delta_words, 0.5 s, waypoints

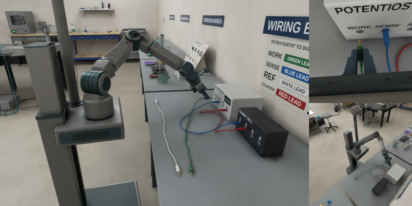R 313 462 1160, 62 78 8, 13 0 -99, 11. Base. Camera 1375, 0 40 92, 100 1 0

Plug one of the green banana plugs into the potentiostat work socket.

R right 9 down 4 cw 2 close 11 B500500500
